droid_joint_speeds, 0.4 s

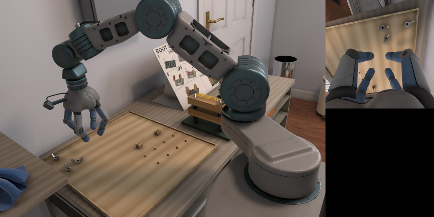R joints 35 -58 43 73 0 64 81, 633 93 124, -1 0 -100, 54 -84 0, 50, tips 0 -34 157, 34 0 158, 0 34 158, -34 0 157. Torso joints 579. Base. Camera -45 499 584, 58 -67 -47, -78 -62 -8

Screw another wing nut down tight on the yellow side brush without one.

[-0.37, 0.33, 0.44, -0.44, -0.04, 0.01, -0.42, 0.69, 0.000, 0.000, 0.000, 0.000, 0.000, 0.000, 0.000, 0.000, 0.000, 0.000, 0.000, 0.000, 0.000, 0.000, 0.000, 0.000]
